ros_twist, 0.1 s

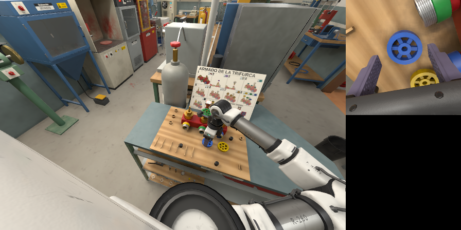R 635 -9 55, 0 0 -100, 98 -18 0, 70. Base. Camera 244 32 601, 63 28 -72, 40 -92 0

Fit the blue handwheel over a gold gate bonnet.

twist: {linear: {x: 0.007, y: 0.004, z: -0.073}, angular: {x: 0.00, y: 0.00, z: 0.00}}
gripper: {position: 0.070}
cmd_vel: {linear: {x: 0.000, y: 0.000}, angular: {z: 0.00}}
